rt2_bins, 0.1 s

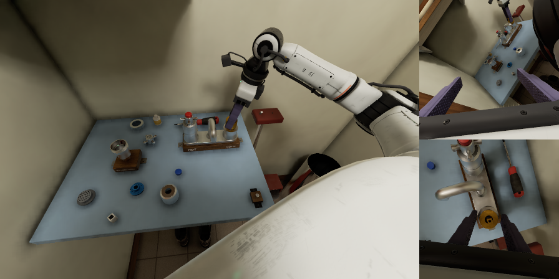R 481 -328 117, 18 16 -97, 66 -75 0, 55. L 205 315 331, 70 -60 -38, -68 -42 -60, 128. Base. Head -30 48. Camera 138 -39 498, 58 -33 -74, -50 -87 0

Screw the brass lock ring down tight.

0 128 128 127 121 134 139 145 128 128 128 128 128 128 0 128 128 128 128 128
